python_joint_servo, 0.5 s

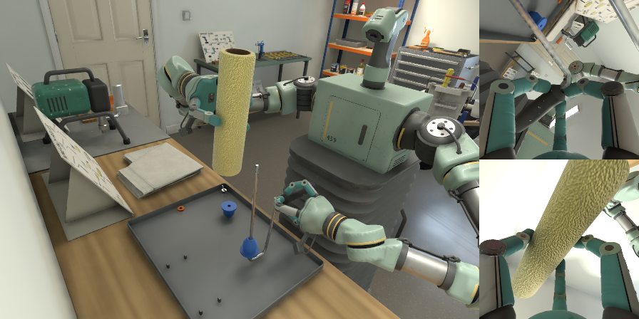R joints 78 29 -45 88 -72 65 34, 541 16 447, 1 100 -7, -100 1 -2, 56, tips 0 -50 146, 24 16 144, -23 16 144. L joints 57 54 -75 126 -50 26 -2, 372 12 183, 0 -99 -12, 97 -3 25, 23, tips 0 17 128, 21 -10 132, -16 -6 131. Torso joints 322. Base. Camera 874 413 654, -57 -65 -50, -78 63 6
right.servo_j([1.366, 0.503, -0.784, 1.544, -1.262, 1.129, 0.593])
right.gripper.move(0.056)
right.move_thumb(0.000, -0.050, 0.146)
right.move_index(0.024, 0.016, 0.144)
right.move_middle(-0.023, 0.016, 0.144)
left.servo_j([0.992, 0.946, -1.316, 2.199, -0.873, 0.448, -0.028])
left.gripper.move(0.023)
left.move_thumb(0.000, 0.017, 0.128)
left.move_index(0.021, -0.010, 0.132)
left.move_middle(-0.016, -0.006, 0.131)
torso.move(0.322)
base.move(0.000, 0.000, 0.000)

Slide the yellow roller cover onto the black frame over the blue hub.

right.servo_j([1.328, 0.589, -0.758, 1.859, -1.296, 0.936, 0.892])
right.gripper.move(0.041)
right.move_thumb(0.000, -0.019, 0.138)
right.move_index(0.024, -0.003, 0.140)
right.move_middle(-0.025, -0.003, 0.140)
left.servo_j([0.994, 0.946, -1.317, 2.198, -0.872, 0.449, -0.027])
left.gripper.move(0.008)
left.move_thumb(0.000, 0.014, 0.127)
left.move_index(-0.003, -0.003, 0.115)
left.move_middle(0.004, -0.006, 0.118)
